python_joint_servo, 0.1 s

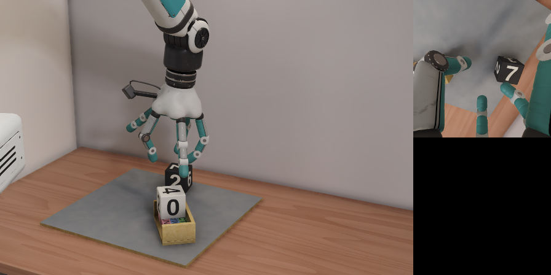R joints 25 56 79 10 48 21, 639 -229 110, 2 13 -99, 62 -78 -9, 61, tips 0 -39 147, 113 -36 129, 23 31 147, -23 31 146, -113 -37 129. Torso joints 764. Base. Camera -652 -427 618, 94 9 -34, 10 -100 1
arm.servo_j([0.429, 0.977, 1.372, 0.175, 0.836, 0.359])
arm.gripper.move(0.061)
arm.move_thumb(0.000, -0.039, 0.147)
arm.move_index(0.113, -0.036, 0.129)
arm.move_middle(0.023, 0.031, 0.147)
arm.move_ring(-0.023, 0.031, 0.146)
arm.move_little(-0.113, -0.037, 0.129)
torso.move(0.764)
base.move(0.000, 0.000, 0.000)

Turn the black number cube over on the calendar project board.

arm.servo_j([0.422, 1.025, 1.281, 0.197, 0.888, 0.032])
arm.move_ring(-0.022, 0.031, 0.146)
arm.move_little(-0.112, -0.036, 0.130)
